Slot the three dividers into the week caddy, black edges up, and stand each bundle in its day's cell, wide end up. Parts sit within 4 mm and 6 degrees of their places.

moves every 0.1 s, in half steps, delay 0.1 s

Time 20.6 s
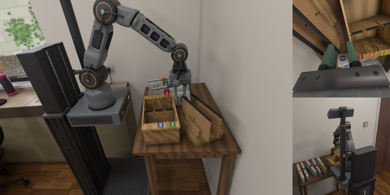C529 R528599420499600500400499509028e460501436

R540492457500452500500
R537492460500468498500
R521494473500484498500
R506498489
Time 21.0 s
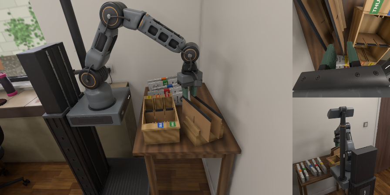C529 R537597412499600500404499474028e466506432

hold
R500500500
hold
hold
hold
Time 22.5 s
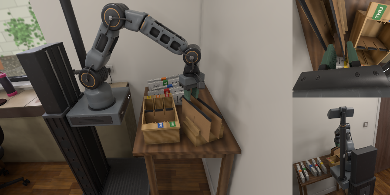C529 R538601410499600500404499472028e468507431

R500568498
R498542498
hold
hold
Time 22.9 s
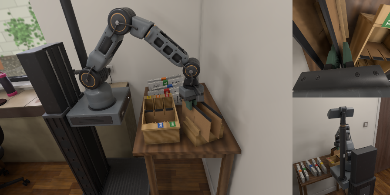C529 R538613410500600500404500472007e473511430

hold
hold
R500470500
R498436502
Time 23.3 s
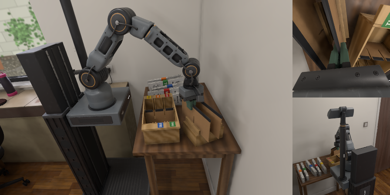C529 R537613410500600500404500472002e473511429

R495412505
R488408511
R472420522502506500500
R454438536502516502500
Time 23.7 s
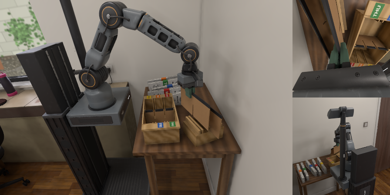C529 R536595411500600500404500472002e466505432

R433462553504526501500
R418480566505534503500
R409498574505536503500
R410510576505532503500
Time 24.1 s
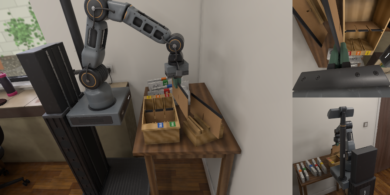C529 R521588423500600502400500492002e451497438

R427518562504520501500
R447516542
R472510522
hold
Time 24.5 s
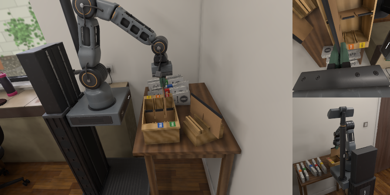C529 R508591434500600504400500504002e439493442

hold
hold
R502516500498500500500
R504530499
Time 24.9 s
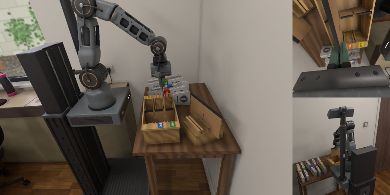C529 R507591435500600505400500503002e438493442

R504532499
R500522498
R499516496
R499516494
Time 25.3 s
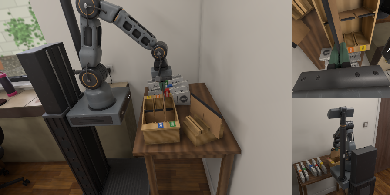C529 R508597435500600504400500503002e442494442

R501518496
R500522500498500500500
R501532504494500499500
R501544506492500500500
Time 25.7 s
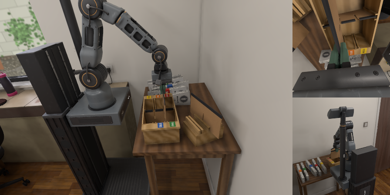C529 R508601434500600503400499503002e445494441

R501558506494500499500
R498568502
R500574500
R500574498500500500500
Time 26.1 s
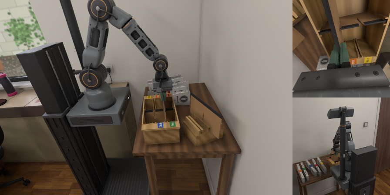C529 R508614435500600499400500503002e453497441

R500566498
R500554500
R500538500
R500526500
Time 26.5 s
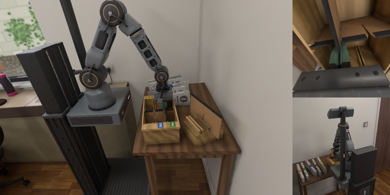C529 R508627435500600499400500504002e464503440

R500512500
hold
hold
R500502500500500500514
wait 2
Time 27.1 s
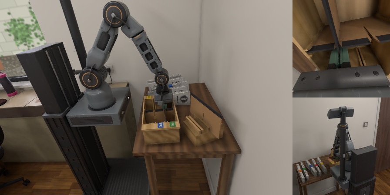C529 R508629435500600500400500503002e467505440

hold
hold
hold
hold
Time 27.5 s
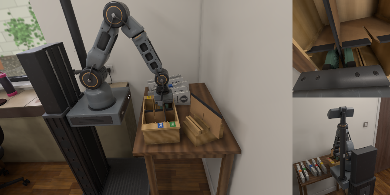C529 R508629435500600500400500503016e467505440

hold
R500468500
R502436500500500500512
R513416493
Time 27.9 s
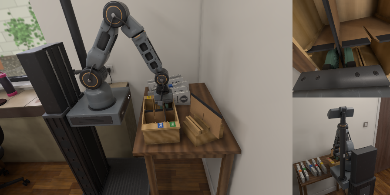C529 R508627435499600500400499503016e465504440

R528418486500496500500
R558420474500486502500
R582426462500476502500
R602440452500472502500
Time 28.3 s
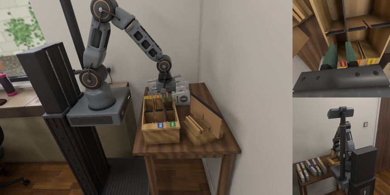C529 R514610432500600500400500499027e456499440

R611454444500470502500
R613468444500472502500
R609478445500474500500
R591488455500484498500
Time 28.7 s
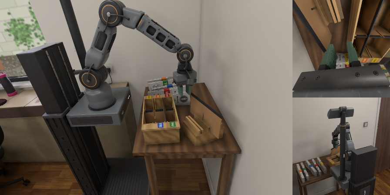C529 R536599421498600500402498479028e466505436

R566494466500492498500
R535498482
hold
hold
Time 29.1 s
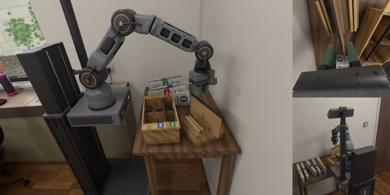C529 R550598414498600500404498471028e476513432

hold
hold
R500532498500500500490
R497562496500500498472
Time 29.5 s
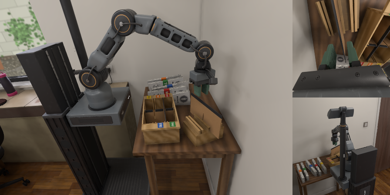C529 R550598414498600500404498471028e476513432

R497576496
R498566498501502496500
R498540498
hold
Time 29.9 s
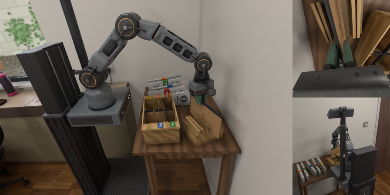C529 R550611414500600500404500471009e479517431

hold
R500502500
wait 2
R500468500
R498432500
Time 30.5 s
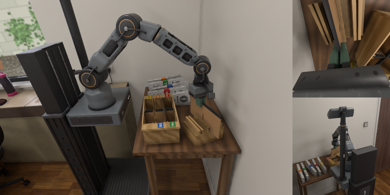C529 R550613413501600500404501472002e480517430

R491404504
R479402508
R459414517500504502500
R432434526502512502500
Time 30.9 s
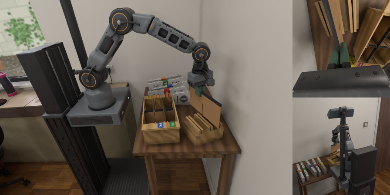C529 R548596414501600500404501472002e472510432

R406456538502518502500
R385476544502524502500
R373494549503526504500
R372506551505526503500
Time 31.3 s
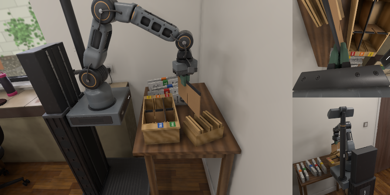C529 R530586421501600501401501483002e455498437

R376516550504524501500
R379522548502522502500
R400522539502514502500
R427518530500506502500
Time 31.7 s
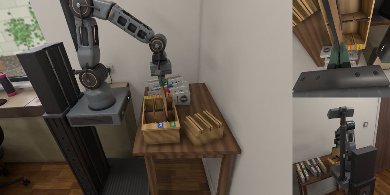C529 R504588432501600503400501500002e434492442

R462512514500502502500
R487506505
hold
R500500500
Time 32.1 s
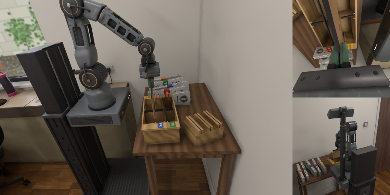C529 R494591435500600504400500503002e426491444

hold
hold
R500516500
R500530500
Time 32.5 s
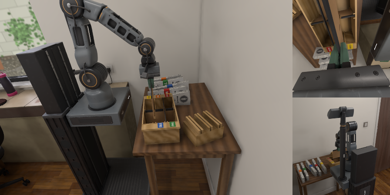C529 R494591435500600504400500503002e426491444

R500530500
R500522498
R499518496
R501518494
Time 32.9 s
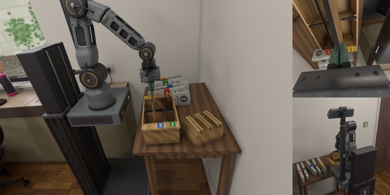C529 R494596435500600504400500503002e430491443

R501518494
R500520498498500500500
R501530504494500499500
R502544508492500500500
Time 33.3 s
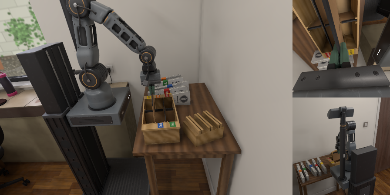C529 R494600435500600504400500503002e433492443

R501558506494500499500
R500568502
R500576500
R500576498
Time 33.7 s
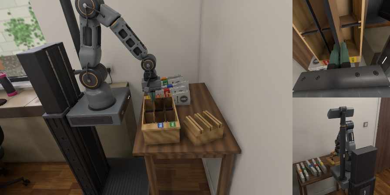C529 R494611436500600499400500503002e443494442

R500566498
R500554500
R500538500
R500524500
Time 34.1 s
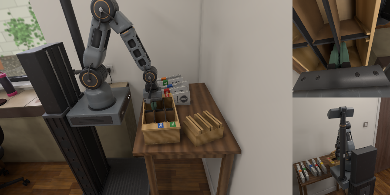C529 R494626436500600499400500503002e457499440

R500512500
hold
hold
R500500500500500500500
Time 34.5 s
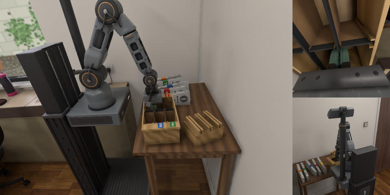C529 R494629436500600500400500503002e460501440

hold
hold
hold
R500500500500500500514
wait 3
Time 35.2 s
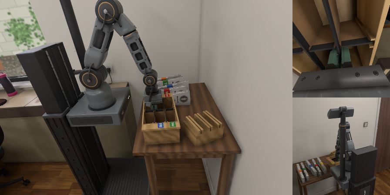C529 R494629436500600500400500503011e460501440

hold
hold
R500470500
R500440502498500500523
R504424511
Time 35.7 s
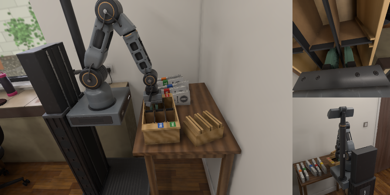C529 R494627436500600500400500503016e458500440

R512430526500500502500
R527444552500494502500
R536458576500486500500
R546476601500470500500
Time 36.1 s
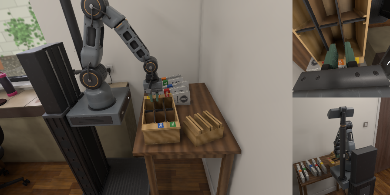C529 R497612441500600499400500502024e446495444

R552488614500454498500
R556502621500442498500
R554510622500438498500
R552516622500438498500
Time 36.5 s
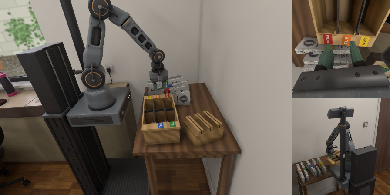C529 R507609463501600498404500473039e451496451

R552518622500438498500
R552522622500438498500
R550524622500438498500
R548526623500438498500
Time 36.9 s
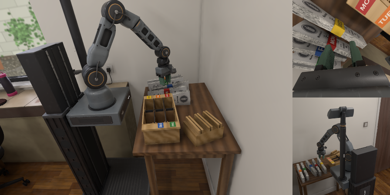C529 R518612488503600497425500434039e461504463

R548528623500438498500
R548528623500438498500
R546528623500438498500
R544528622502446498500
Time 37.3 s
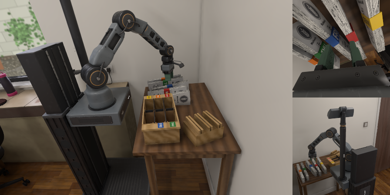C529 R528617514504600498460500408039e470516477

R541530616502458500500
R532526595502474500500
R525520570
R514510538
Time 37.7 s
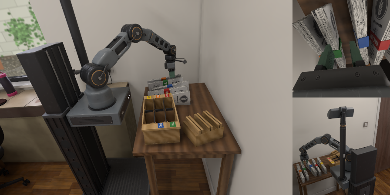C529 R535623537505600499489499401039e476533489

R507506513
hold
hold
R500500500
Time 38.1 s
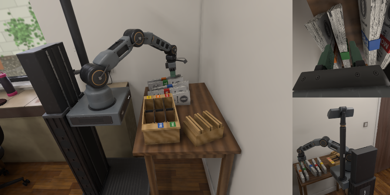C529 R537624542505600500490500401039e477538492

hold
R500504500
R506530499500498500500
R510556498500498500495
R512570498
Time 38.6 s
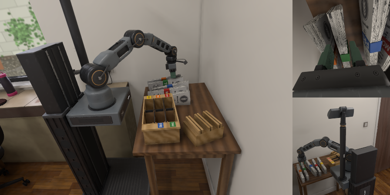C529 R538628542505600500491500400039e477539492

R510560498
R505538497
hold
R500500500500498500500
